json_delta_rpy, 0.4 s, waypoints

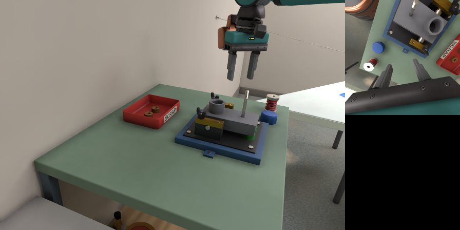R 758 -66 989, 0 1 -100, 55 83 1, 55. Camera 467 611 1190, 56 -71 -43, -77 -63 4

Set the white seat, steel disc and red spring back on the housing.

{"arm": {"position": {"x": -55.0, "y": -110.1, "z": -15.0}, "rotation": {"roll": -0.4, "pitch": -0.1, "yaw": 23.7}}}
